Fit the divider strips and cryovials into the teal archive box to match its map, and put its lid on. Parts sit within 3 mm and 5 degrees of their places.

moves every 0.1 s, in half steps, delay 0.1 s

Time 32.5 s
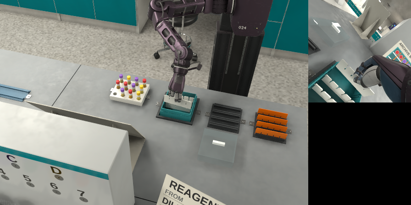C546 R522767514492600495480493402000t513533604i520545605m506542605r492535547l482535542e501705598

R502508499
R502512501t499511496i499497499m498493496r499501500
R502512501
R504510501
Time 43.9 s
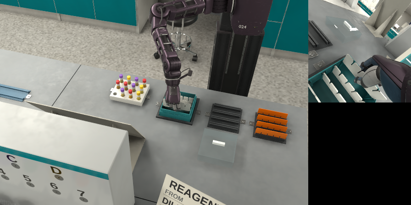C546 R521780514510599507495508400000t512533604i520545605m505541604r491536547l482535542e502709594

R502500501
Rt499510496m500496498
Rt500503499i500499500m500499499
Rt500499500i500501500m500501500
Rt500497500i500503500m500503500
Rt500495500i500505500m500506500
Rt500494500i500507500m500511501r500498502l501498502
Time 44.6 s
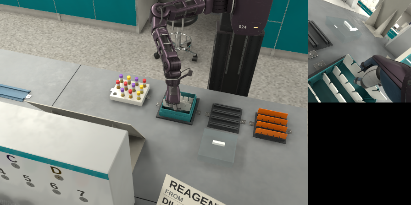C546 R521780514510599507495508400001t512531605i520547605m505542604r491536547l482535542e502709594

Rt500497500i500504500m500513501r500499503l500498504
Rm500513502r500498505l500499503
Rm500512502l500500505
Rt501499500m500512503r500500502
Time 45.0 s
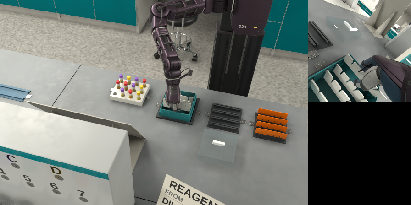C546 R522779514510599507495507400010t512527604i520552605m505548603r491535550l482533545e502709594

R502500499m500512503r500500502
R502496499t501497500m500513504
R502490499t501496501i499499500r500500502l501500501
R502478499t501495501m500512504
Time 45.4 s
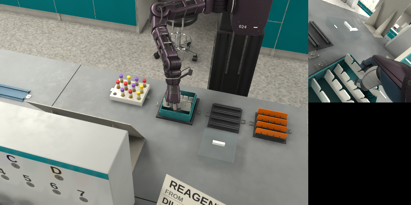C546 R522779514510599507495507400010t512530603i520553605m505551603r491534553l482533549e502709594

R502470499r500500502
R502476499m500504502
Rt500501500m500495499
Rm500491498
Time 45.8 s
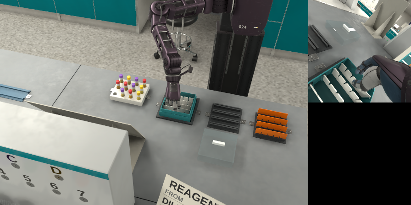C546 R522775514510599507495508400020t513525604i519552605m505562607r491534555l482533550e502708596

Ri501500500m500492498
Rt499501500
R509496502
R519490501
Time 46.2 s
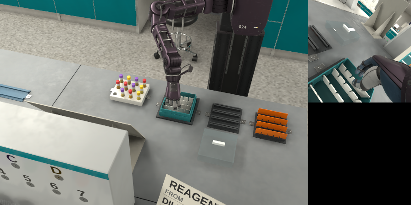C546 R522774514510599507495508400014t513526604i520552605m505553605r491534556l482533550e502707596

R543486498
R576488497498502501500
R603492497499504502500e518492462
R622496496499508502500e528488446
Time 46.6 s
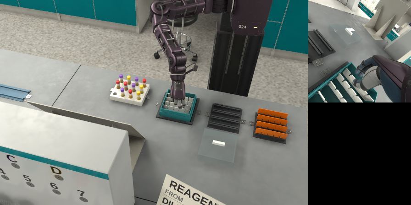C546 R529772514509599507495507400013t512527604i520552605m505553605r491534556l482533550e502707594

R626496495497508505500
R627498495497510505500
R627496495497510503500
R630498496497510503500e564500419
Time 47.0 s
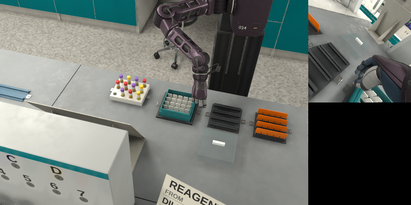C546 R552772512507600505489506401013t512527604i520552605m505553605r491534556l482533550e509705582

R630498496497510503500e574498418
R628498497497510505500e585498419
R628498497497510505500e594498423
R628498497497510505500e610480427
